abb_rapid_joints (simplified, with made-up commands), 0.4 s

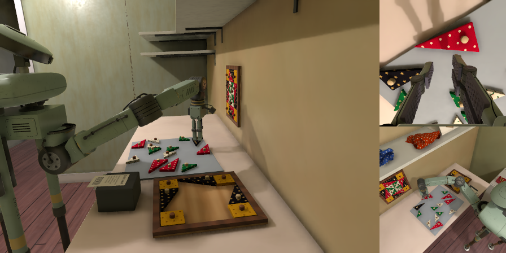R joints 10 116 -93 69 -64 97 85, 756 273 79, -1 0 -100, -42 -91 0, 32. Torso joints 518. Base. Camera 668 -890 426, 4 97 -25, 100 -5 -4
MoveAbsJ [9.6,116.0,-93.0,68.7,-64.4,96.8,84.8], v10, fine, tool0;
g_MoveTo 32.1;
Set_torso [518.5];
Set_base [0.0,0.0,0.0];

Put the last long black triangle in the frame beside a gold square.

MoveAbsJ [-6.8,114.6,-98.8,53.0,-65.2,98.0,102.5], v300, fine, tool0;
Set_base [-0.2,0.1,0.0];
